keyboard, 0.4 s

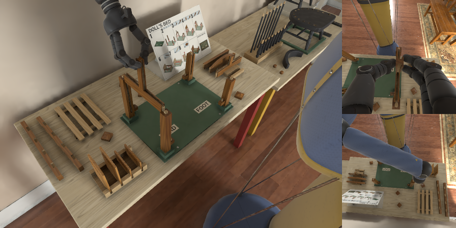R -96 505 655, 46 73 -50, -74 0 -67, 12, tips 0 -17 176, 15 18 178, -15 18 178. Base. Camera 1694, 2 77 64, 100 -2 0

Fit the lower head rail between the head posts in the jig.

> f10 x12 thumb 0 -1 1 middle 0 -1 -1
